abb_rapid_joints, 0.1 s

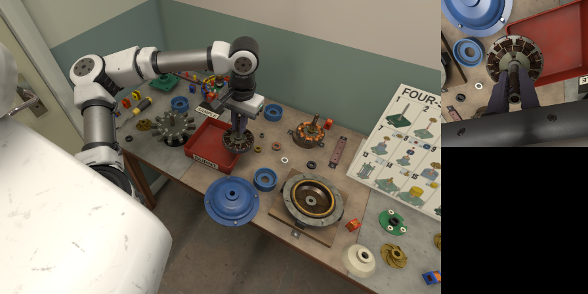R joints -54 102 74 116 72 99 116, 651 -46 978, -1 0 -100, 2 100 0, 14. Torso joints 573. Base. Camera 199 -266 1499, 54 34 -77, 53 -85 -1
MoveAbsJ [-53.8,101.8,74.1,116.2,71.8,98.8,115.9], vmax, fine, tool0;
g_MoveTo 14.4;
Set_torso [573.3];
Set_base [0.0,0.0,0.0];

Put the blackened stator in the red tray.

MoveAbsJ [-60.7,102.9,74.4,115.8,71.2,98.2,123.1], vmax, fine, tool0;
g_MoveTo 0.3;
Set_base [0.1,0.2,0.0];
